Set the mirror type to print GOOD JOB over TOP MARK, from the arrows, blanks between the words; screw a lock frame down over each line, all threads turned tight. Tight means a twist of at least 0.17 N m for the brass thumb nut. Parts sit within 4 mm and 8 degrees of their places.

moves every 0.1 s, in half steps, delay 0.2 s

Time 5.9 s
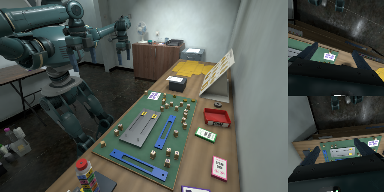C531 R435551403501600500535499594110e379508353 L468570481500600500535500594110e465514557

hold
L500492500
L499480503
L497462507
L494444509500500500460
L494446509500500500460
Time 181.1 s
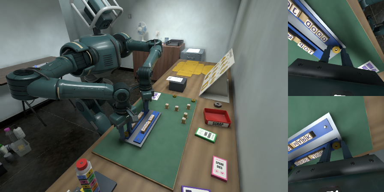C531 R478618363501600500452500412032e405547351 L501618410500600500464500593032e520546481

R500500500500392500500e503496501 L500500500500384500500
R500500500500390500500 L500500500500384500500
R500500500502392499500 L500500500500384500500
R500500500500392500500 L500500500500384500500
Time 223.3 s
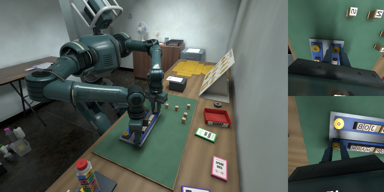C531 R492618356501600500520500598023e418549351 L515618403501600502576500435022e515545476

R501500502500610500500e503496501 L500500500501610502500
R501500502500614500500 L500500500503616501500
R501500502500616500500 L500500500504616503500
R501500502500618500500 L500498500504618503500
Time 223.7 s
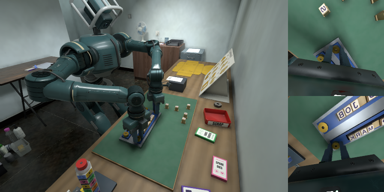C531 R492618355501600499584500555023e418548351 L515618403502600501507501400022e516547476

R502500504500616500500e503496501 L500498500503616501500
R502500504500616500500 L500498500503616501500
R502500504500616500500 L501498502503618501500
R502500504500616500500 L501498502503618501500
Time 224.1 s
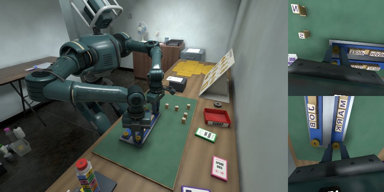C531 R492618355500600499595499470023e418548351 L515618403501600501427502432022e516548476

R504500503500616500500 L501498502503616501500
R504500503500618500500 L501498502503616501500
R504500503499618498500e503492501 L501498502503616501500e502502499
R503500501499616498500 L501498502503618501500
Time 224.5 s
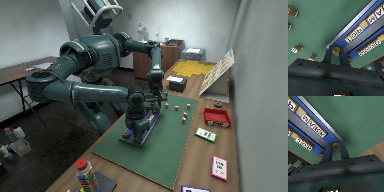C531 R492618356500600500536500407022e418549351 L514618403501600501401501514022e517549477

R503500501499616498500 L501498502503618501500
R501500502499616498500 L501498502503616501500
R501500502500616500500 L501498502503616501500
R501500502500618500500e501496502 L501498502503618501500
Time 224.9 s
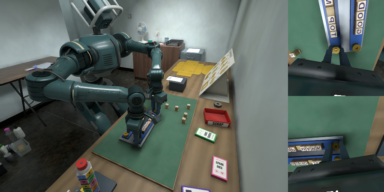C531 R492618356500600500451500413022e418549351 L514618403501600500448500586022e517550477

R501498502500616500500 L501498502504616503500
R503498501500616500500 L501498502505616502500
R503498501498616501500 L501498502503616501500
R503498501498616501500e503496501 L501498502503616501500
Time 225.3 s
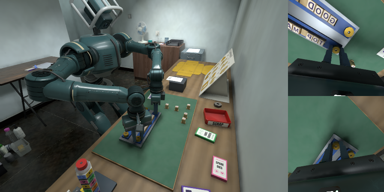C531 R492618356501600500401501484022e418548351 L514618403501600501534499594022e517551477

R503498501500614500500 L501498502503614501500
R503498501500602500500 L501498502503602501500
R503498501500584500500 L501498502503584501500
R503498501500548500500 L501498502502548499500
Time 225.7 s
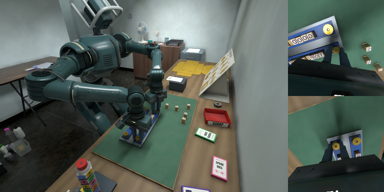C531 R492618356500600500422500563022e418548351 L514618403501600501593499537022e517552477

R503498501500516500500 L500498500502516499500
hold
hold
hold
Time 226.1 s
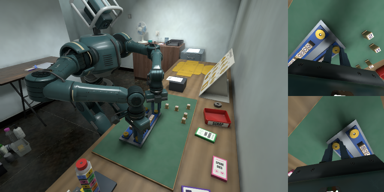C531 R492618356501600500438500578022e418548351 L514618403501600501599499516022e517552477

hold
hold
L500496500
hold
hold
R500500500500500500500
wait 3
R501500502500466500510 L502496499500470500510
R503498501500434500500 L502496499499436498500
R503498501500412500500 L500496500499412498500
R500500500500398500500 L498500501499398498500
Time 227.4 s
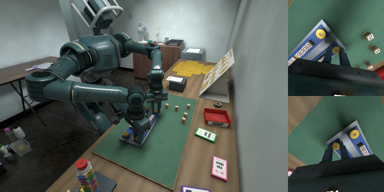C531 R492618356501600500425500566027e418549351 L515618403501600501595499532028e517552477

R500500500500392500500 L500502500499392498500
R500500500500392500500e501496502 L500500500499392498500
R500500500500392500500 L500500500497392499500
R500500500500392500500 L500500500497392499500
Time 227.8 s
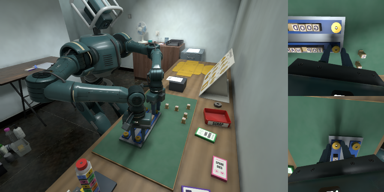C531 R492618356500600500400500496032e418549351 L515618403501600501546498589032e516551477

R500500500500390500500 L501500502500390500500
R500500500502392499500e500496500 L500500500499392498500e500500500
R500500500502392499500 L500500500499392498500
R500500500500392500500 L500500500497392499500
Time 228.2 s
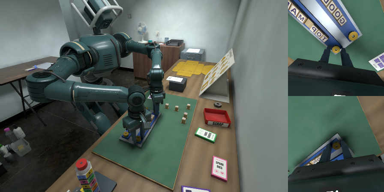C531 R492618356500600500436500423032e418549351 L515617403501600502465499594032e516551477

R500500500500390500500 L500500500497390499500
R500500500500390500500 L500500500499390498500
R499500498500392500500e501494502 L500500500499390498500
R500500500500392500500 L500500500499392498500
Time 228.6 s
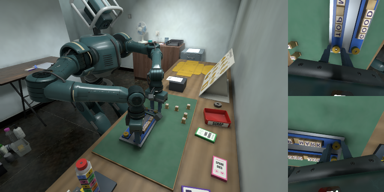C531 R492618356500600500513500401032e418549351 L515617403501600501407501538032e516550477

R500498500500390500500 L500500500497392499500
R500500500500390500500 L500500500497392499500
R500500500500392500500 L500500500499392498500
R500500500500392500500e500504500 L500500500500390500500e495488496
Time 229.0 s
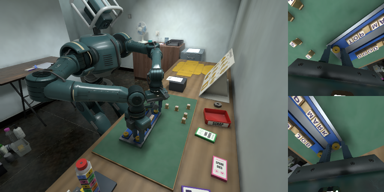C531 R492618356500600499582499442032e418549351 L515618403501600501409502458032e516550477

R500500500501392502500e500496500 L500500500499392498500e495490496
R500500500501394502500 L500500500499394498500
R500500500502404499500 L498502501499404498500
R500500500502424499468 L500500500499422498468
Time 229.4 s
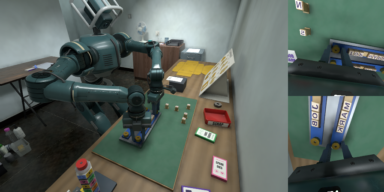C531 R492618356500600499598500521032e418549351 L515618403501600502470502405032e516548476

R500500500500456500500 L500500500500456500500
hold
hold
hold
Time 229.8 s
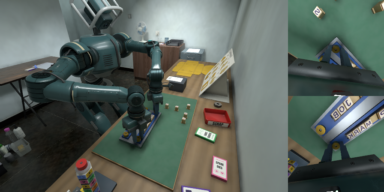C531 R492618356501600500578500563023e418549351 L515618403501600502517502401023e516548476

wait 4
L500502500
hold
L502504499
hold
hold
R501500502500530500500 L502504499500530500500
R501500502500562500500 L502504499500562500500
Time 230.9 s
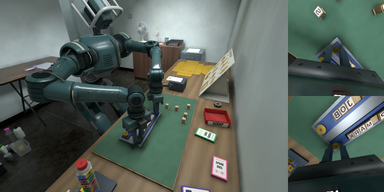C531 R492618356501600500578500563022e418549351 L515618403501600502516502401022e516548476

R501500502500586500500e501492502 L502504499501586502500
R501500502500600500500 L502504499501602502500
R503500501500604500500 L502504499501606502500
R503500501500606500500 L502504499501608502500
